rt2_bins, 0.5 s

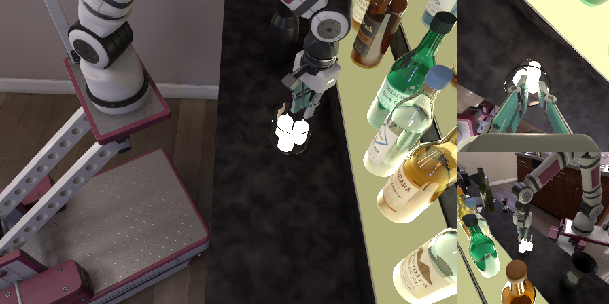R 604 -365 133, 0 0 -100, 12 -99 0, 18. Camera 177 -759 777, 27 48 -83, 88 -48 1

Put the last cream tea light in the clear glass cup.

0 93 164 185 128 129 129 92
